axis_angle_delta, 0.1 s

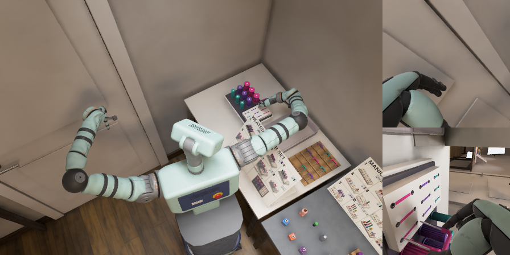R 432 -541 112, 71 14 -69, -17 98 2, 24, tips 13 14 105, 13 64 106, 5 37 54. L 441 330 414, 0 0 -100, -100 0 0, 81, tips 13 10 103, 18 -89 104, 3 -90 105. Base. Camera -431 72 1617, 49 -9 -87, -32 -95 -8

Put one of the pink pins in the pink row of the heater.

right position: 0.0 -0.1 -0.1; rotation: 0.02 -0.99 -0.16 3.2; gripper: 0.9; thumb: 0.0 0.8 -0.1; index: 0.1 -0.7 -0.1; middle: 0.0 0.0 0.0
left position: 0.0 0.0 0.0; rotation: -0.99 -0.12 0.02 0.1
base: 0.0 0.0 0.0
